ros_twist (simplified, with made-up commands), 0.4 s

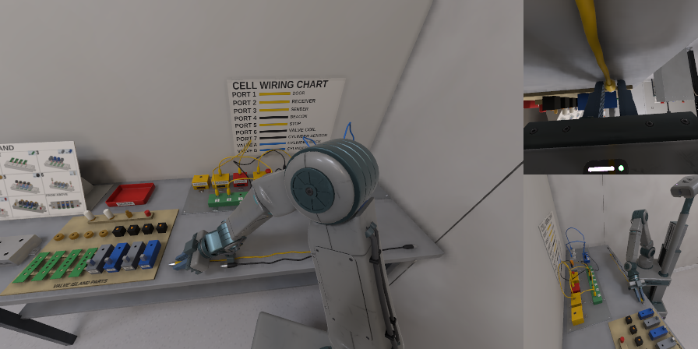R 207 496 15, -28 76 -58, -94 -34 0, 18. Base. Head 14 37. Camera 8 172 579, 77 20 -61, 25 -97 0

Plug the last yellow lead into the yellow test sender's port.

twist: {linear: {x: 0.001, y: 0.000, z: 0.019}, angular: {x: 0.00, y: -0.04, z: 0.03}}
gripper: {position: 0.000}
cmd_vel: {linear: {x: 0.000, y: 0.000}, angular: {z: 0.000}}
head: {pan: 0.00, tilt: 0.00}
